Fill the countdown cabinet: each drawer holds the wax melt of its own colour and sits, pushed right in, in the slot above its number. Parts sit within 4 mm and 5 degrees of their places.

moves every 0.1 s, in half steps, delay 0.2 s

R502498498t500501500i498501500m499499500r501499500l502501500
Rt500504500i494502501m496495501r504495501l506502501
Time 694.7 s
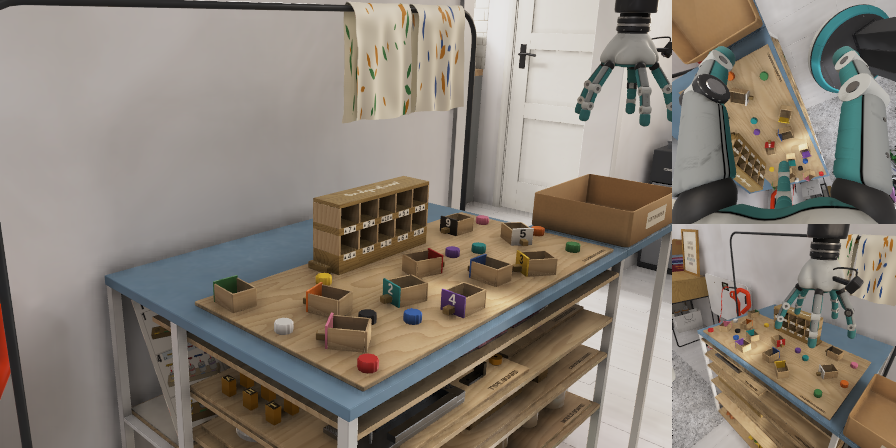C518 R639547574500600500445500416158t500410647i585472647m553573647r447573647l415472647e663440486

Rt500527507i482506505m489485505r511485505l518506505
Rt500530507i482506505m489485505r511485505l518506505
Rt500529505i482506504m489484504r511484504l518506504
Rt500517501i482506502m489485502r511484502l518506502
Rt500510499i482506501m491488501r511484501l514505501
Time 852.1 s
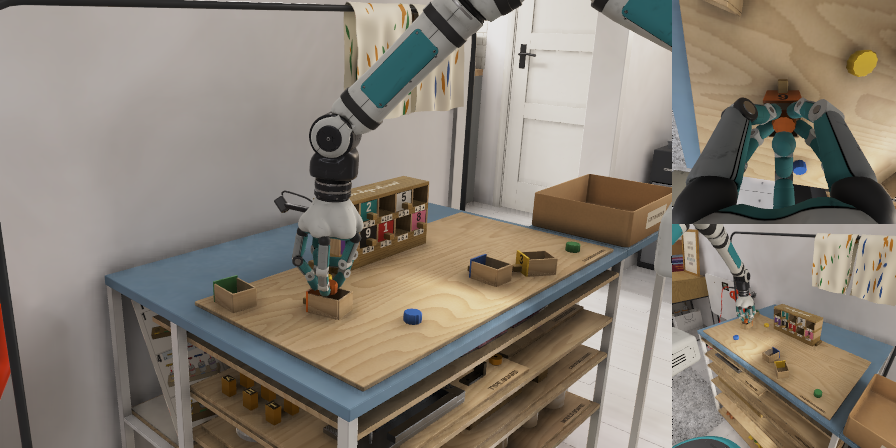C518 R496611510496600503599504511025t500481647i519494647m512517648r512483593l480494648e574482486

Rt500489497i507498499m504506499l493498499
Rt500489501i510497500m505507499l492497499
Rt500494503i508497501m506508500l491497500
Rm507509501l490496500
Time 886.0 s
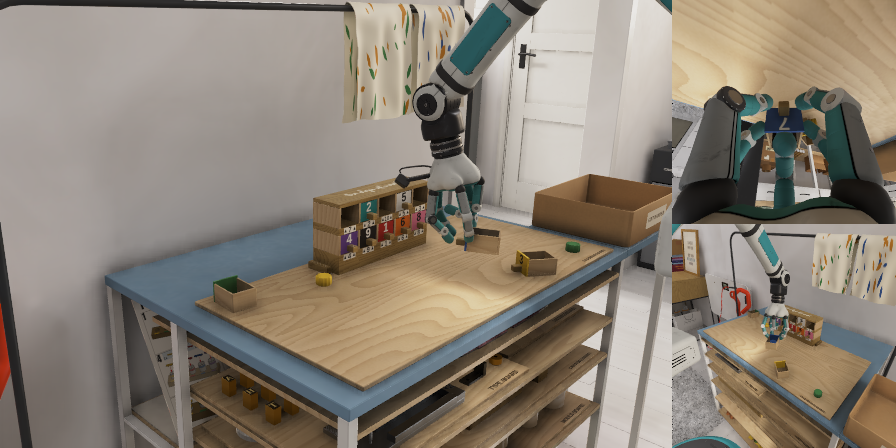C518 R561600551526596494589478540042t500465647i533489646m520524648r513483593l471490648e598468506

R472490486500430500500
R472490486502430500500
R474490484502430500500
R476490487500430498500
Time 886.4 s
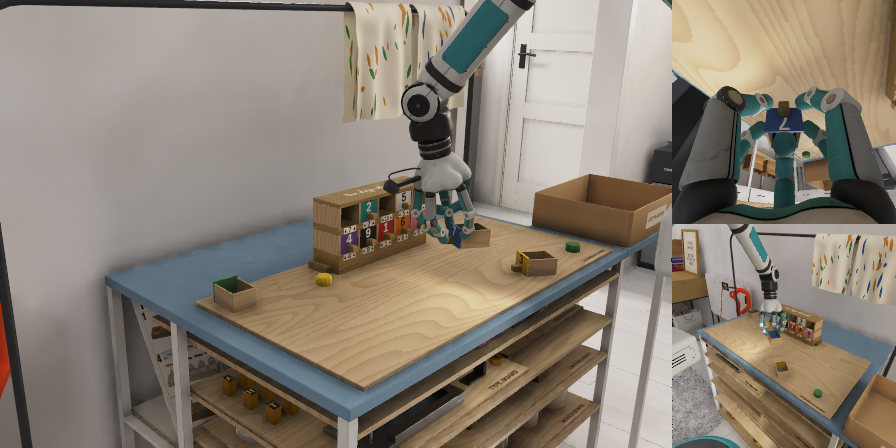C518 R554598548526596510550478583042t500465647i533489646m520524648r513483593l471490648e596465498

R474490486500430498500
R474492486500430500500
R474490486502430502500
R476490487502430500500
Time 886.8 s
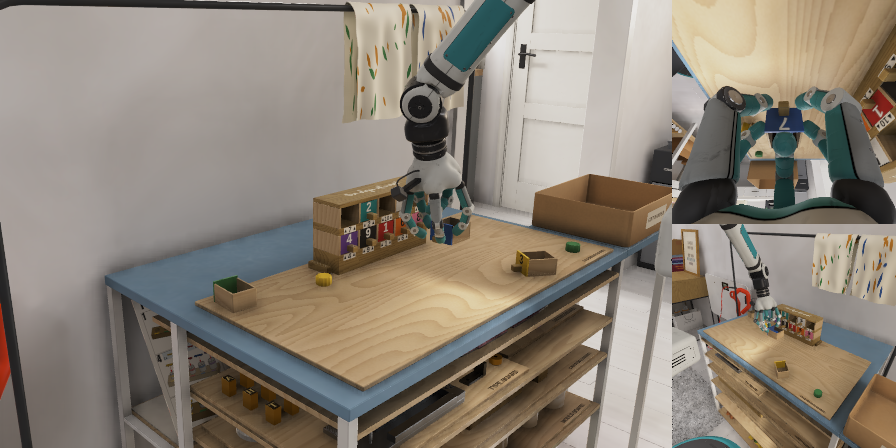C518 R548597545519596521507477597042t500465647i533489646m520524648r513483593l471490648e596463494

R475490489500430500500
R475490489500430500500
R476490487500430500500
R473488488502428502500
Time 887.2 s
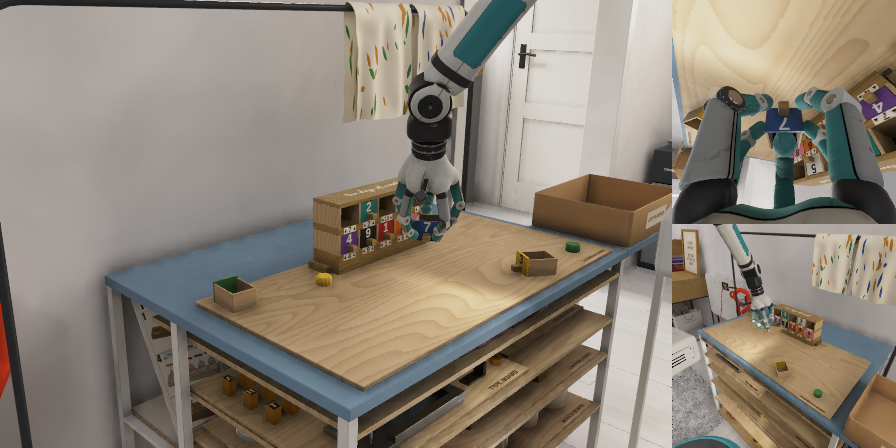C518 R541595543505596529456476587042t500465647i533489646m520523648r513483593l471490648e598460490

R475490489502430502500
R477490491500434500500
R479492491500436500500
R474492497500440502500
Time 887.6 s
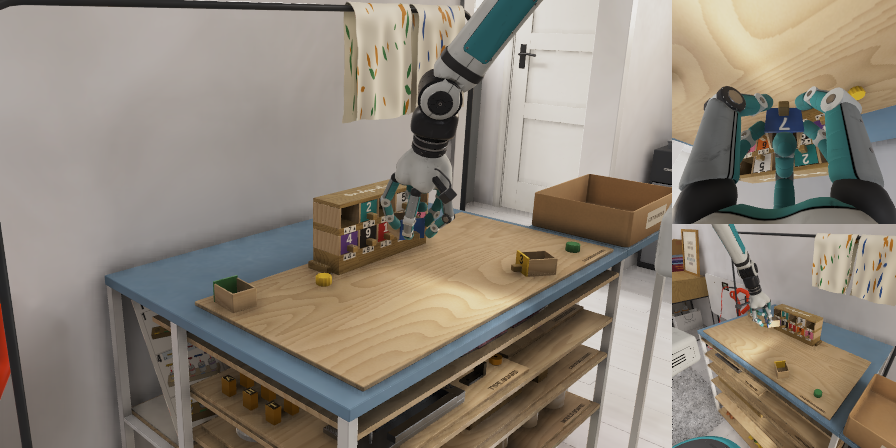C518 R535593540489595528418475552042t500465647i533489646m520523648r513483593l471490648e601457488

R467492504500444502500
R464492513500454500500
R467496522500474500500
R477496521500490502500
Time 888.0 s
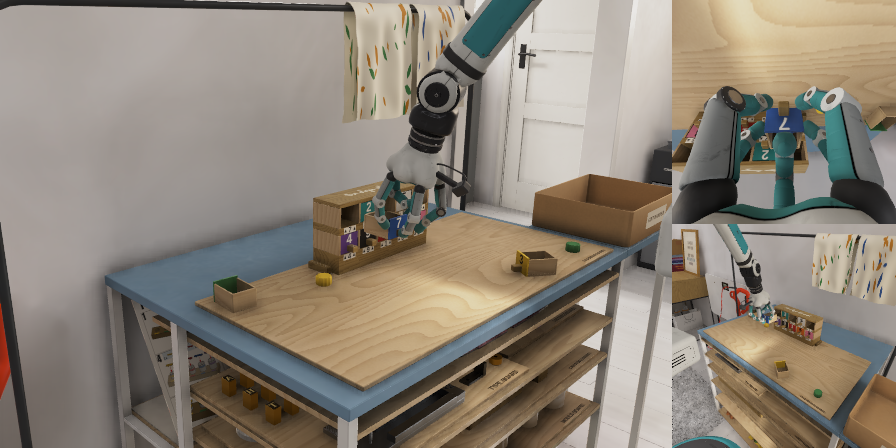C518 R528591539478595521404475511042t500465647i533489646m520523648r513483593l471490648e602457490

R490498513500496502500
hold
hold
hold
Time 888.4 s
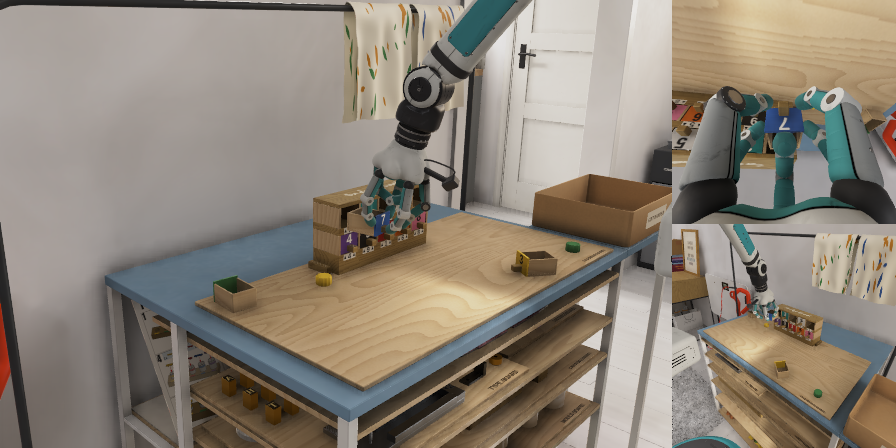C518 R522591542475595517403475499042t500465647i533489646m520523648r513483593l471490648e599460492

hold
R504498501
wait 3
R497496508500502500500
R490496513500506500500
R490498513
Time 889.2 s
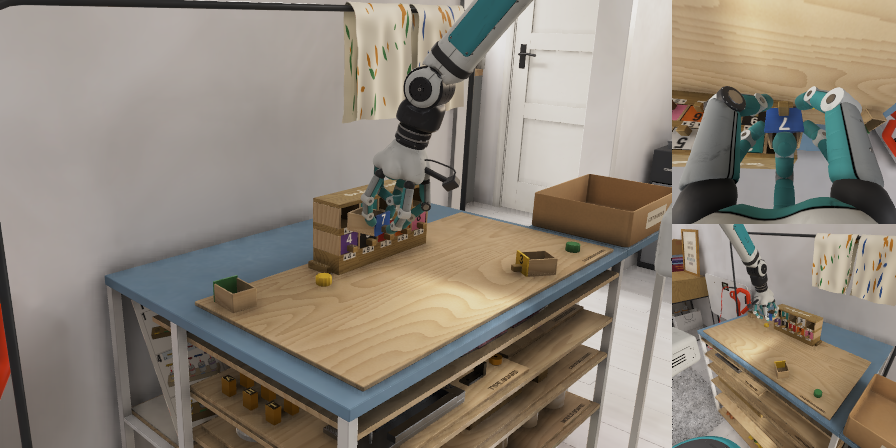C518 R523591542475595517403475499042t500465647i533489646m520523648r513483593l471490648e599460492

R495500509
R501498510
R505496509
R501496506500502500500
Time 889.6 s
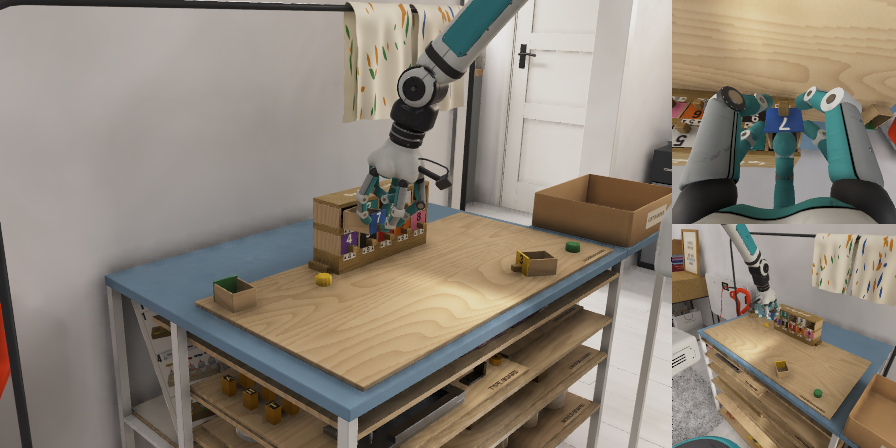C518 R520591545476595518403475502042t500465647i533489646m520523648r513483593l471490648e598461494

R496498503500506502500
R490500503500512502500
R483498504502514502500
R481500509502514502500
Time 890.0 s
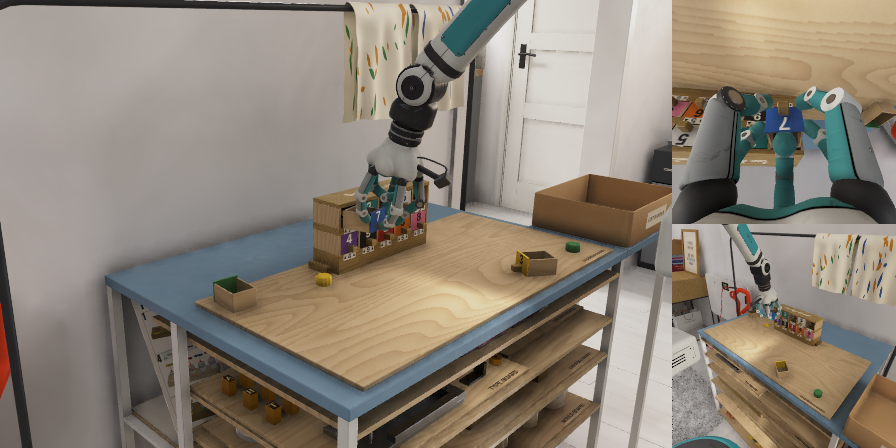C518 R520591546476595518403475503042t500465647i533489646m521522647r513483593l472490647e598461494

R480504511502512502500
R482500514503508504500
R484500514505504505500
R486500514505502505500
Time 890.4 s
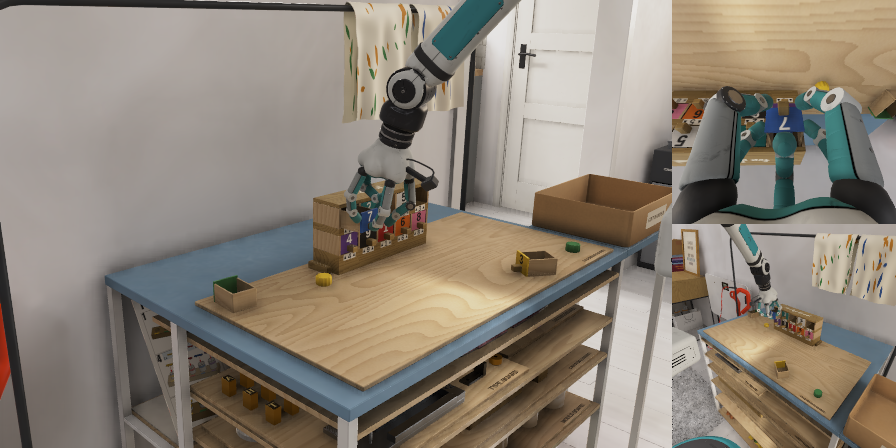C518 R515591548476595522405473513042t500465647i533489646m521523647r513483593l472490647e594464494

R488500513503500504500
R495498507
R500498502502500502500
R502498500
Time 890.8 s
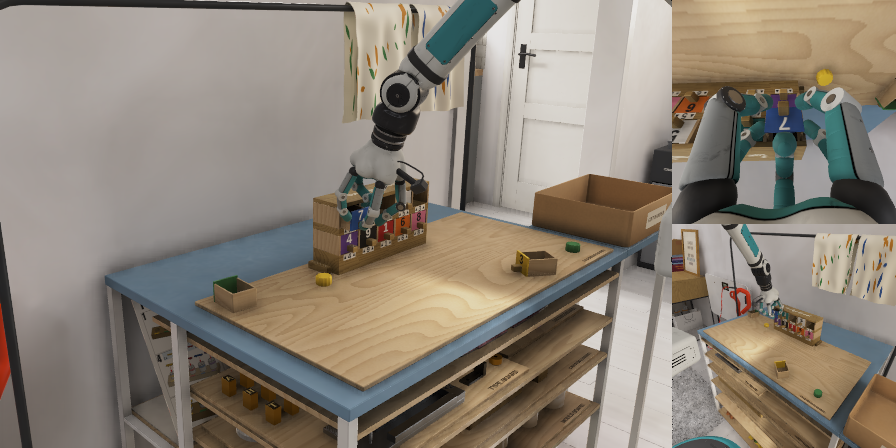C518 R512592551474593525406470514042t500465647i533489646m521523647r513483593l471490647e593465495

hold
Rm506508500l491497500
hold
Rm505507499l492497499
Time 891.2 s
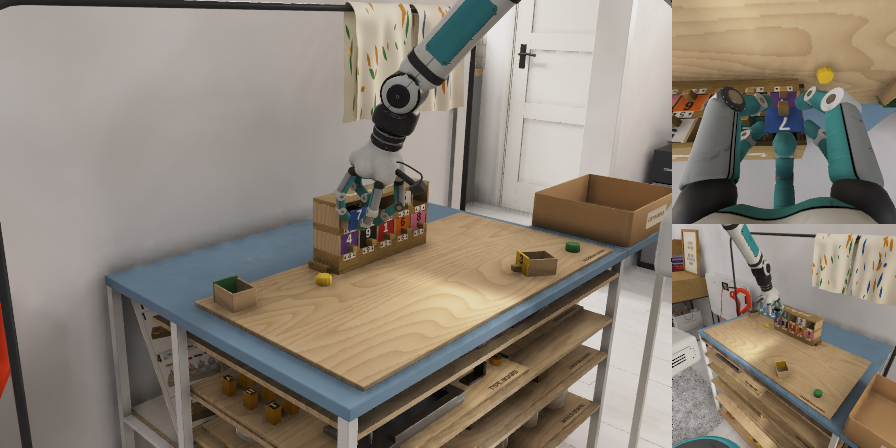C518 R512592551473593526406469514042t500465647i533489646m521523647r513483593l471490647e593465495

Rm504507500l492498500
Rm500503500l497499500
Rm499502500l499500500
Rm498500500
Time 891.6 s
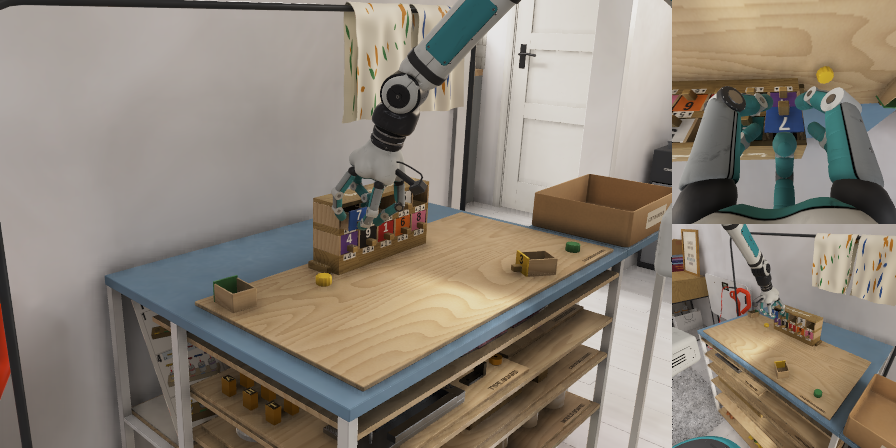C518 R512592551473593526406469514048t500465647i533489646m526531647r513483593l462487647e593465495

Rm498500500
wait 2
R511500491496506497500
R523504481491512495500
R534506474487520492500
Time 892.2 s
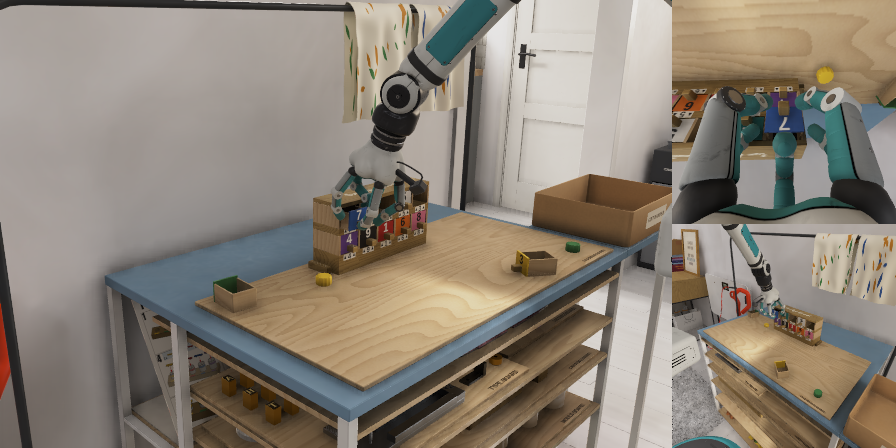C518 R512592551474593526406469514048t500465647i533489646m524533647r513483593l461487647e593465495

R543510478483526490500
R548512490479528489500
R546514502479526491500
R537512507485522494500
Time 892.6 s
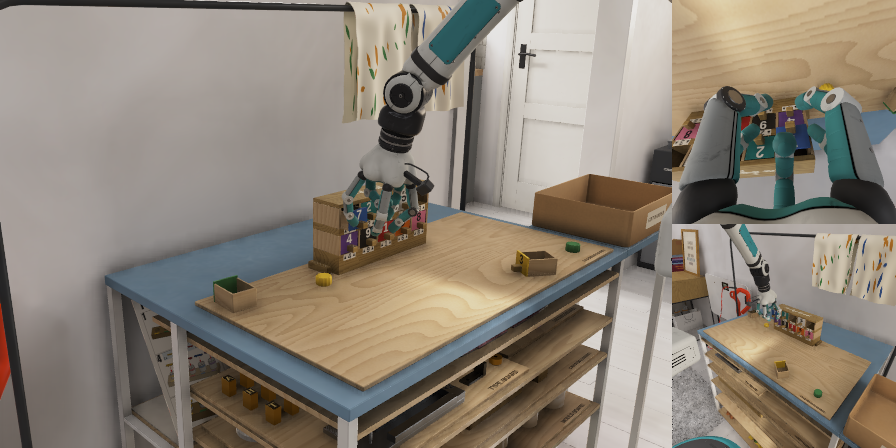C518 R520594546484597519408478532048t500465647i533489646m524533647r513483593l461487647e594464494

R527508506488516496500
R513504506494508497500
R501500510
R495498507
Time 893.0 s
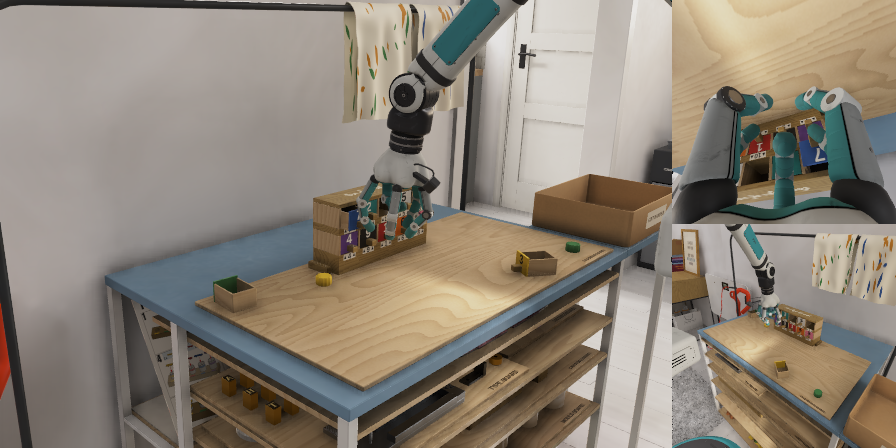C518 R527597547490599510413486548048t500465647i533489646m524533647r513483593l461487647e595466498

R495498507
R493498509
R492498511
R490498511
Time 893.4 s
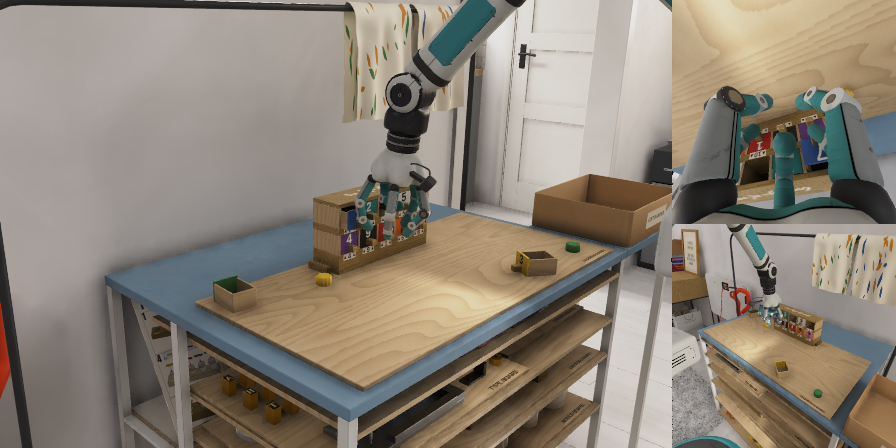C518 R526597549490599510413487548048t500465647i533489646m524533647r513483593l461487647e594467499

R490498511
R492498511
R492498511
R493498509
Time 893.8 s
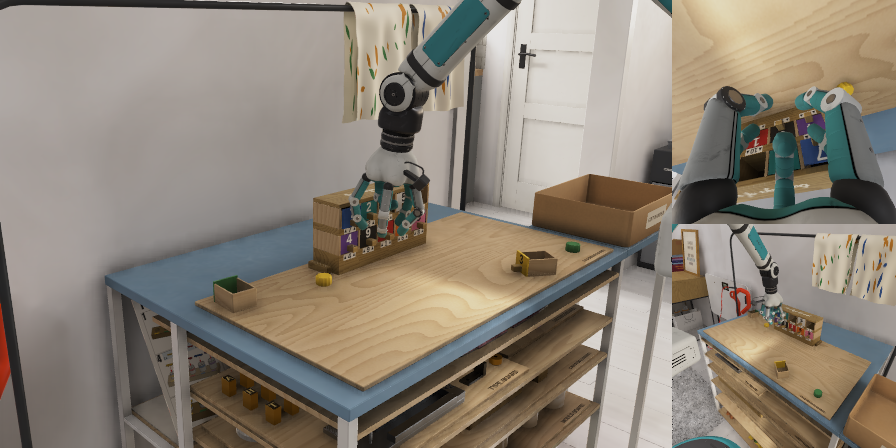C518 R523597551490599510413487548048t500465647i533489646m524533647r513483593l461487647e593468500

R495498505
Rm500501500
Rm500504500
Rm500507500
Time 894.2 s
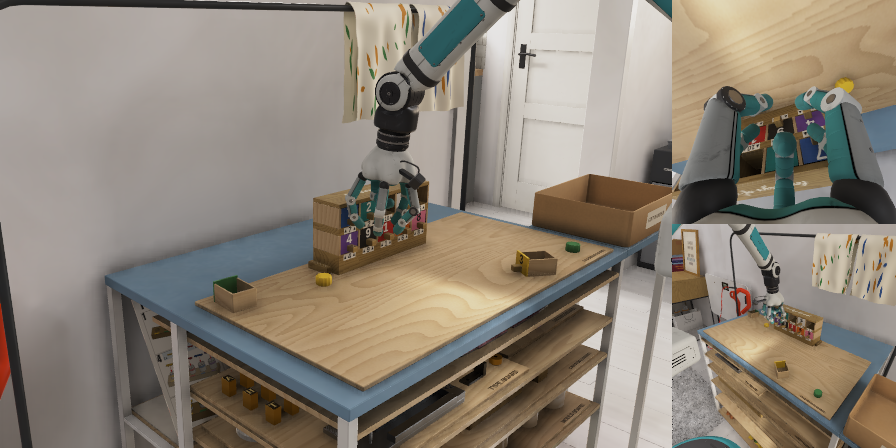C518 R522597553490599510413487547047t500465647i533489646m524531647r513483593l461487647e592470501

Rm501509500
R502498498m501511500
R510498485498502500500m501512501
R512498471498506500500m501511502
R485508460496518497500m502504502
R450520453495530495500m500494501
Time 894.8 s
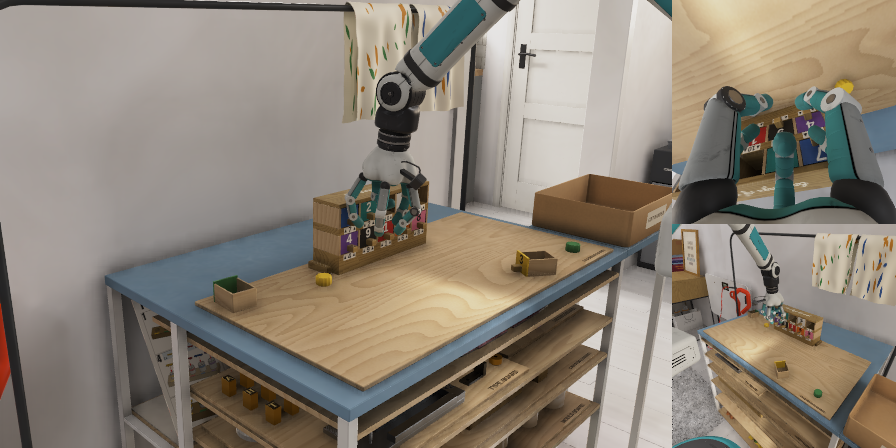C518 R523597551491599509413487548052t500465647i533489646m524540646r513483593l461487647e592468499

R420532451491536493500m499491499
R409536453491540495500
R413530470491540495500m499496499
R427520490490536497500
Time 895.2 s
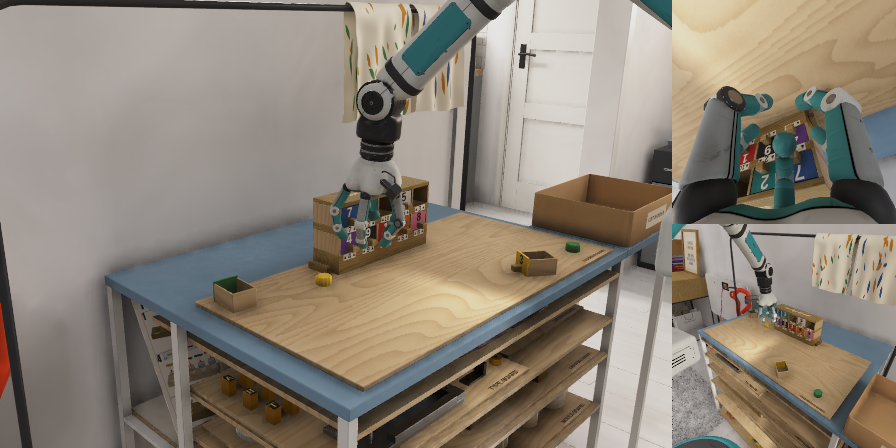C518 R513601542496600507424492564051t500465647i533489646m525537648r513483593l461487647e585475498

R449510507492526499500
R470502516496516501500m500499500
R486498514498508502500
hold
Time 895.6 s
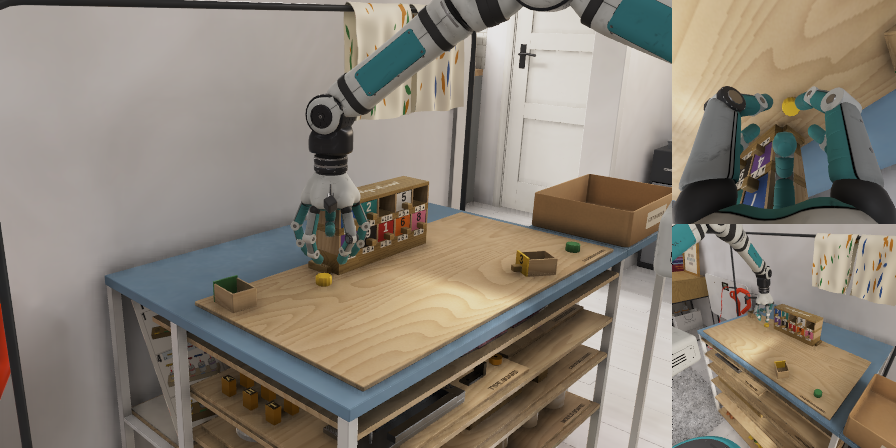C518 R496607538501600501444500583049t500465647i533489646m524534647r513483593l461487647e573491499

hold
hold
R502512500
R502528500
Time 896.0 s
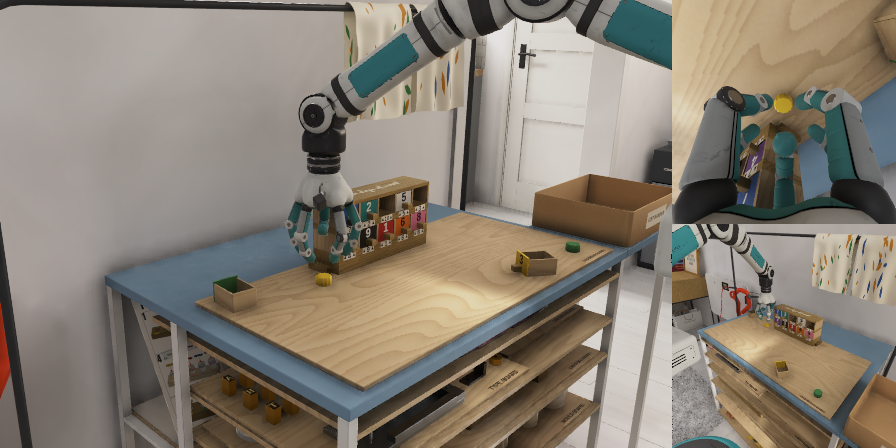C518 R494607540500600500446500584048t500465647i533489646m524533647r513483593l461487647e573492500

R504542501
R504544501
R504540501
R504530501
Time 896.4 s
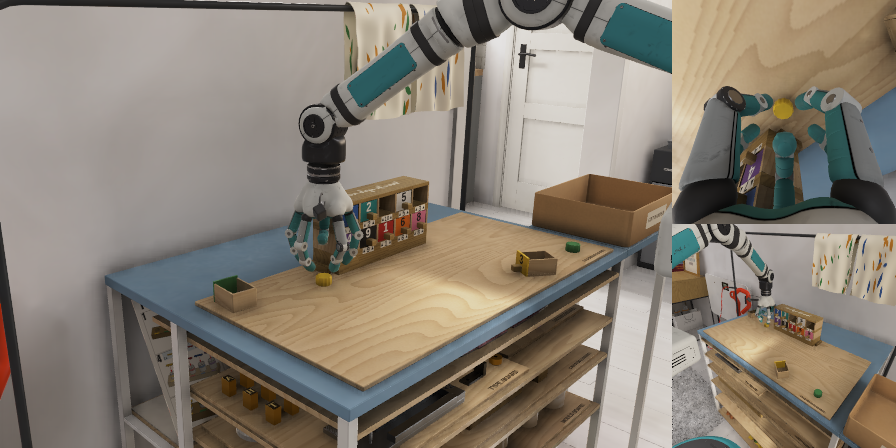C518 R494614540500600500446500584048t500465647i533489646m524533647r513483593l461487647e571497501

R504514501
hold
hold
Rt500510500i493502501m494492500l510504500
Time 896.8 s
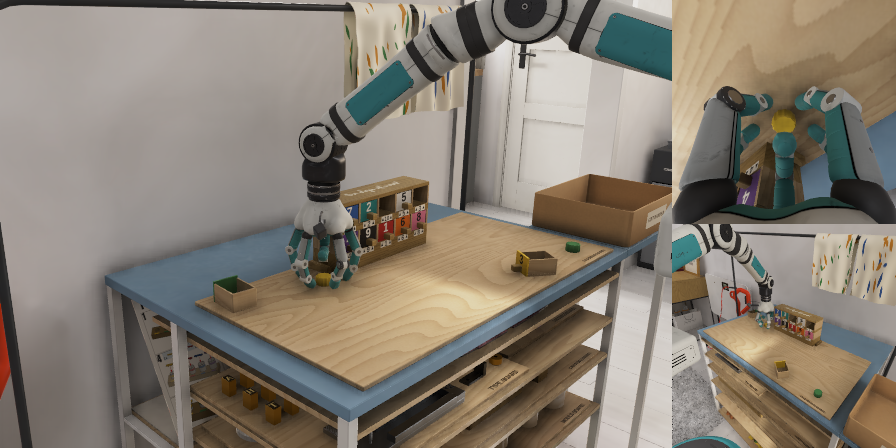C518 R495619539500600500446500584048t500465647i533489646m524533647r513483593l461487647e570499501

R502498502t500514500m496494502l507503502
Rt500512500i493502501m496494502l507503502
Ri491503499m495494501l507502501
Ri492503499m494492500l509503500
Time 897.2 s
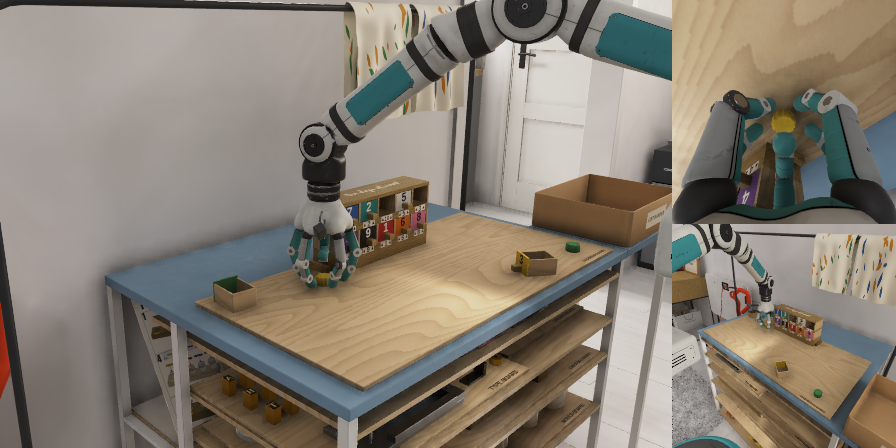C518 R494619540500600500446500584039t500474647i529490647m521528647r513483593l467489648e570499501

Rm494491499l511503499
Rm494491498l510503498
hold
Rl505502498
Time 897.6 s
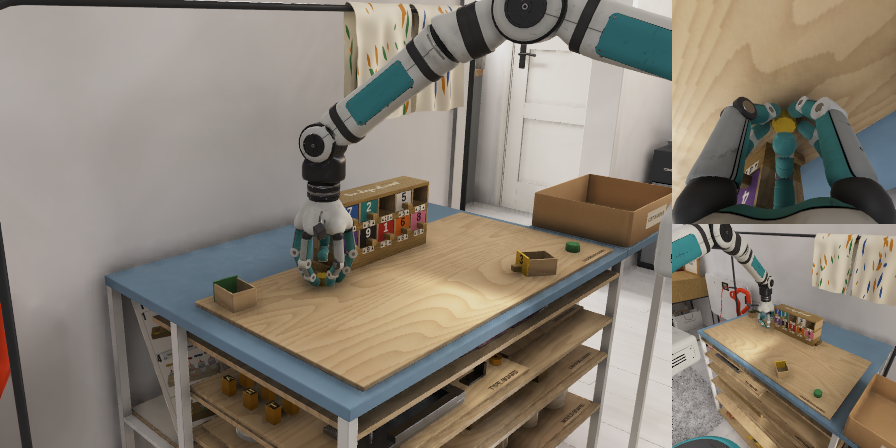C518 R494619540500600501446500584029t500480647i520493647m515521648r513483593l476492649e570499501

Rm495494497l507503497
Rm493492496l509504496
Rt500501499i499500500m491490494l511505494
R502494500t500502499i498500500m490489493l513506493
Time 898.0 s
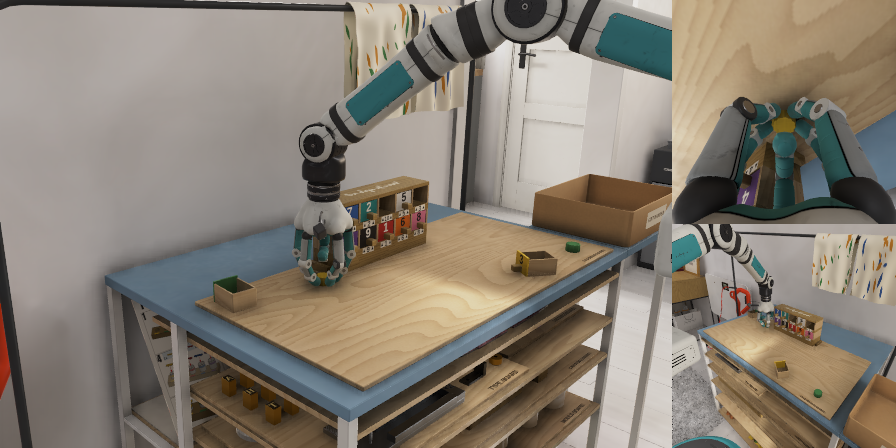C518 R494619540500600501446500584026t500480647i520494647m513517648r513483593l480493648e570499501

R502476500t500503498m489488491l514507492
R506454497i497501499m488488491
R523440481
R546442460
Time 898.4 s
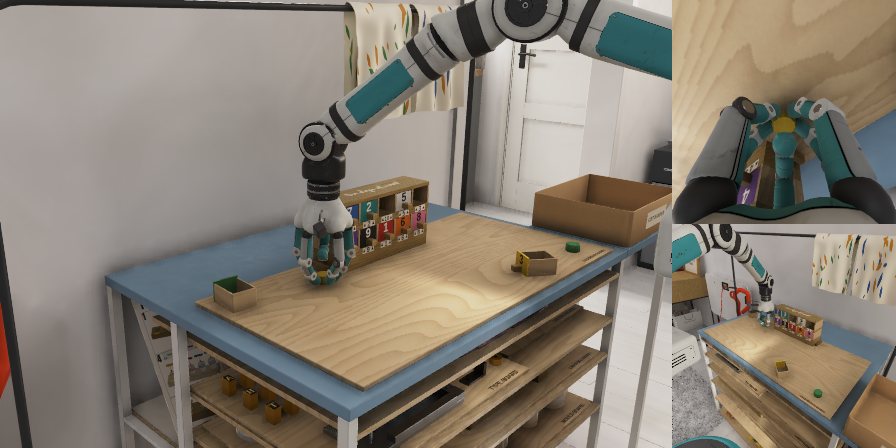C518 R494617540500600500446500584025t500480646i519493647m512516647r513483593l481493647e571498501

R571460439498504500500
R594484430498508500500
R613494455498520500500
R624492491498534500500
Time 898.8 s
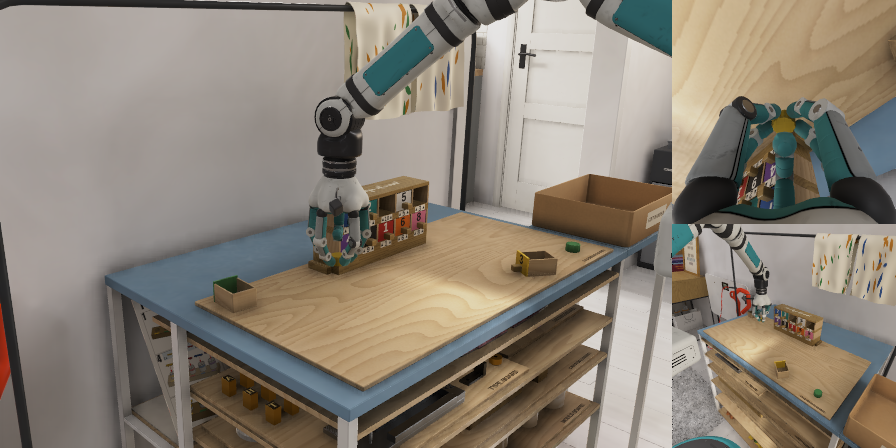C518 R503606532500600500447500585025t500480646i519493647m512516647r513483593l481493647e577482496

R629492519498546500500
R627492533496550499500
R626490539496552499500
R626490541498552500500
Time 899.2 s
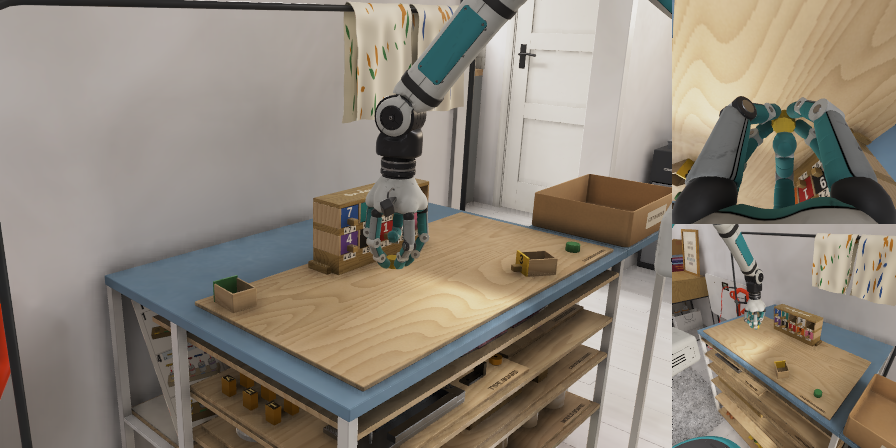C518 R533605529499600499473500596025t500480646i519493647m512516647r513483593l481493647e593465495

R626490541498552500500
R626490541498552500500
R626490539498552500500
R626490539500552500500
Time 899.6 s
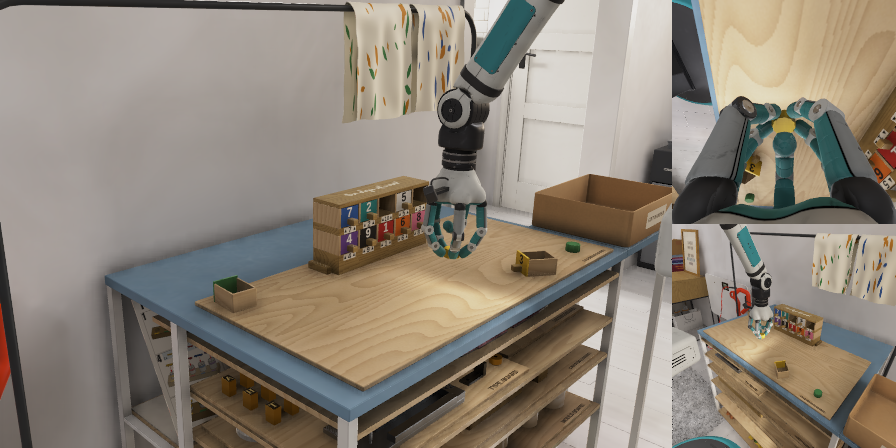C518 R556604537498600498507502600025t500480646i519493647m512516647r513483593l481493647e604459498

R624490541500552500500
R622490541500550500500
R605492542500546500500
R583494544500540500500
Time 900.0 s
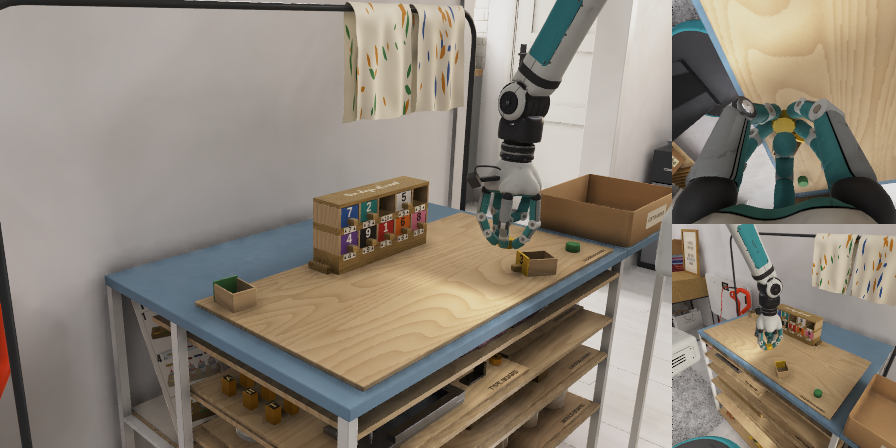C518 R583602546495600498545504589025t500480646i519493647m512516647r513483593l481493647e618454501

R539496544500524498500
R499496538500510498500
R487498520
R493498505
